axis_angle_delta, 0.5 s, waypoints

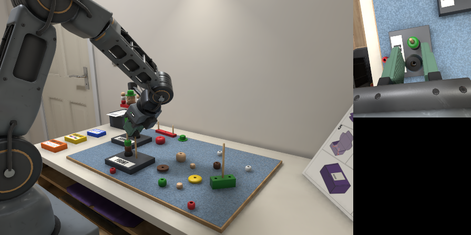R 449 80 137, 0 67 -74, 100 0 1, 29. Base. Camera -64 -521 382, 75 61 -26, 63 -78 -2

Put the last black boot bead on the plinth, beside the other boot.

position: 0.0 0.0 -3.6; rotation: -0.90 0.23 -0.36 1.2; gripper: 2.5
base: 0.0 0.0 0.0
